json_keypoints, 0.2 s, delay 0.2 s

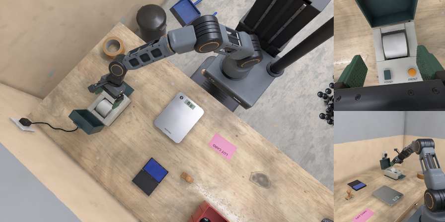R 610 -338 1045, 67 0 -74, -1 -100 0, 91. Camera 605 3 1967, -13 -11 -99, -65 76 0
{"arm": {"points": [530.1, -337.6, 1134.2, 610.7, -282.7, 1045.0, 609.9, -393.5, 1044.9]}}

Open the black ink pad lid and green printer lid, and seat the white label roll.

{"arm": {"points": [495.4, -328.6, 1155.4, 575.8, -271.9, 1066.1, 575.1, -385.9, 1065.9]}}
